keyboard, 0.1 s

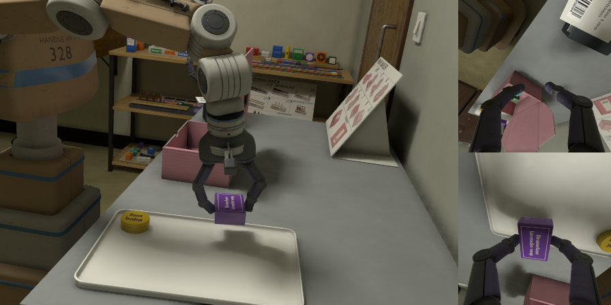R 36 358 742, 13 98 18, -99 14 -2, 47, tips 0 -32 146, 0 32 147. L -47 262 1369, 12 94 -33, 82 9 57, 33, tips 0 25 146, 0 -25 147. Base. Camera 1212, 3 33 94, 100 -10 0

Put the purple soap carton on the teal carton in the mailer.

R> a15 r6 w19 e1 x15
